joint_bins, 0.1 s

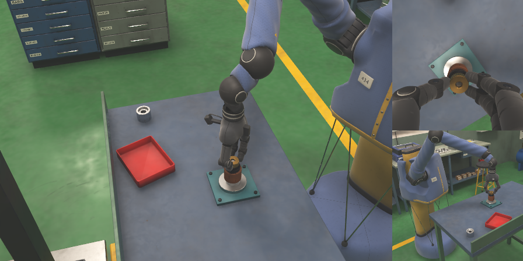R joints 142 7 -142 95 -43 48 -34, 795 -30 979, -1 -1 -100, -88 -47 1, 26, tips 0 -25 176, 15 24 178, -15 24 178. Torso joints 466. Base. Camera 1359 667 1886, -40 -64 -66, -82 57 -5

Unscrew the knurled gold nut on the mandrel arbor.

130 125 122 128 137 131 93 19 128 128 128 128 128 128 128 128 128 128 128 128 128
